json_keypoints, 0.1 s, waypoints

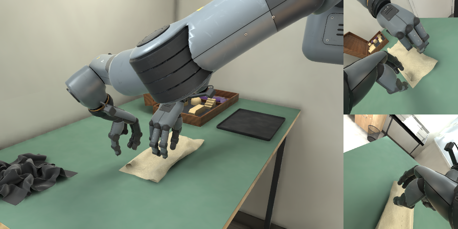R 426 112 852, 0 -1 -100, 3 100 -1, 36, tips 17 20 123, 26 73 124, 6 73 124, -13 40 66. L 533 165 847, -1 -1 -100, 16 99 -1, 36, tips 17 -21 123, 26 -73 124, 6 -73 124, -13 -40 67. Base. Camera 42 745 1224, 48 -81 -34, -85 -52 4
{"right": {"points": [425.2, 113.0, 972.2, 425.0, 83.7, 852.4, 426.5, 140.1, 851.9], "thumb": [16.6, 20.2, 123.5], "index": [25.9, 73.3, 124.3], "middle": [5.6, 72.8, 124.3], "ring": [-13.1, 40.1, 66.4]}, "left": {"points": [534.9, 165.8, 967.2, 537.7, 192.4, 846.9, 528.8, 137.4, 847.4], "thumb": [17.2, -21.1, 123.4], "index": [25.9, -73.2, 124.4], "middle": [5.6, -73.4, 124.3], "ring": [-13.1, -40.4, 67.0]}, "base": [0.0, 0.0, 0.000]}

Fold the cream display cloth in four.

{"right": {"points": [422.6, 132.6, 955.5, 421.8, 102.9, 836.0, 423.7, 158.9, 835.2], "thumb": [17.2, 20.5, 123.0], "index": [25.9, 72.4, 124.6], "middle": [5.6, 72.9, 124.2], "ring": [-13.1, 40.1, 66.5]}, "left": {"points": [532.3, 166.9, 950.6, 535.8, 190.4, 829.7, 524.6, 135.5, 831.7], "thumb": [17.3, -20.8, 123.4], "index": [25.9, -72.9, 124.5], "middle": [5.6, -72.9, 124.3], "ring": [-13.3, -40.2, 66.4]}, "base": [0.0, 0.0, 0.001]}
